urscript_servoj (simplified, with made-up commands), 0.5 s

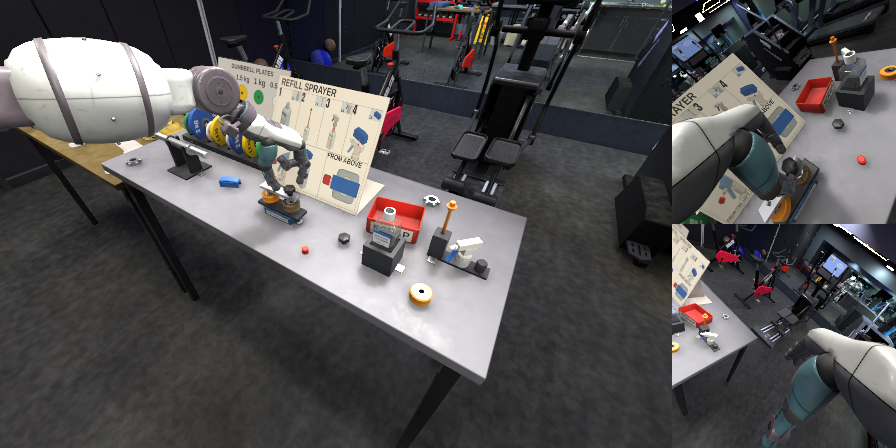R joints 80 105 -16 126 -79 80 -148, 480 -459 1271, 0 1 -100, 100 -1 0, 119, tips 21 -14 152, 30 130 154, 6 130 155. L joints 134 61 -111 98 106 -44 -16, 775 290 976, 0 0 -100, -69 73 0, 24, tips 22 -27 153, 22 -89 155, 9 -54 93. Torso joints 414. Base. Head 15 42. Camera 225 21 1372, 72 19 -67, 26 -97 0
right: servoj([1.3962, 1.8379, -0.2853, 2.2023, -1.3791, 1.3935, -2.5877])
right: rq_move(0)
right: set_thumb([0.021, -0.014, 0.152])
right: set_index([0.030, 0.130, 0.154])
right: set_middle([0.006, 0.130, 0.155])
left: servoj([2.3314, 1.0606, -1.9448, 1.7097, 1.8433, -0.7736, -0.2810])
left: rq_move(204)
left: set_thumb([0.022, -0.027, 0.153])
left: set_index([0.022, -0.089, 0.155])
left: set_middle([0.009, -0.054, 0.093])
set_torso([0.414])
set_base([0.000, 0.000, 0.0000])
set_head([0.2605, 0.7317])

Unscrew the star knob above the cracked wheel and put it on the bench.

right: servoj([1.3954, 1.8374, -0.2866, 2.2030, -1.3804, 1.3927, -2.5869])
left: servoj([2.3077, 1.0574, -1.9560, 1.7066, 1.8333, -0.7433, -0.2865])
left: rq_move(203)
left: set_index([0.022, -0.089, 0.154])
left: set_middle([0.009, -0.054, 0.092])
set_head([0.2615, 0.7316])
